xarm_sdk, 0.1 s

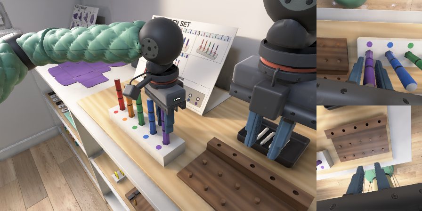R 533 -83 211, 0 0 -100, -18 -98 0, 24. L 573 139 115, 0 0 -100, 38 93 0, 26. Camera 277 -103 435, 62 55 -56, 63 -78 -6
right.set_servo_cartesian([532.6, -82.5, 211.0, -179.9, 0.0, -10.6])
right.set_gripper_position(189)
left.set_servo_cartesian([573.5, 139.1, 114.9, -180.0, 0.0, 157.9])
left.set_gripper_position(201)

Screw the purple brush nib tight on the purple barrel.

right.set_servo_cartesian([532.7, -82.4, 210.9, -180.0, 0.0, -10.6])
left.set_servo_cartesian([573.5, 139.1, 114.9, -180.0, 0.0, 185.5])
